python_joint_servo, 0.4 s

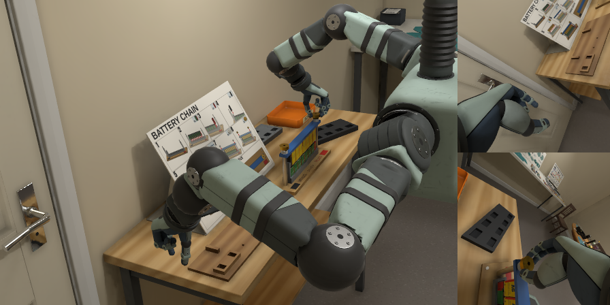R joints 115 15 7 66 72 -47 70, 476 -436 942, 1 0 -100, -71 -71 -1, 19, tips 13 24 104, 20 57 105, 5 55 105, -9 37 47. L joints 150 98 50 112 74 -3 -92, 412 419 994, 0 0 -100, -94 35 0, 16, tips 13 -19 105, 13 -60 105, 5 -36 62, -9 -34 55. Torso joints 745. Base. Camera -142 1116 1623, 47 -77 -43, -87 -49 -7
right.servo_j([2.006, 0.260, 0.115, 1.160, 1.264, -0.817, 1.222])
right.gripper.move(0.019)
right.move_thumb(0.013, 0.024, 0.104)
right.move_index(0.020, 0.057, 0.105)
right.move_middle(0.005, 0.055, 0.105)
right.move_ring(-0.009, 0.037, 0.047)
left.servo_j([2.615, 1.714, 0.873, 1.963, 1.292, -0.045, -1.614])
left.gripper.move(0.016)
left.move_thumb(0.013, -0.019, 0.105)
left.move_index(0.013, -0.060, 0.105)
left.move_middle(0.005, -0.036, 0.062)
left.move_ring(-0.009, -0.034, 0.055)
torso.move(0.745)
base.move(0.000, 0.000, 0.000)

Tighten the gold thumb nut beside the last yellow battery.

right.servo_j([2.000, 0.256, 0.111, 1.155, 1.257, -0.815, 1.218])
right.move_thumb(0.013, 0.023, 0.104)
right.move_ring(-0.009, 0.037, 0.046)
left.servo_j([2.614, 1.711, 0.871, 1.960, 1.288, -0.046, -1.614])
left.gripper.move(0.017)
left.move_index(0.013, -0.059, 0.105)
left.move_middle(0.005, -0.036, 0.063)
left.move_ring(-0.009, -0.034, 0.054)
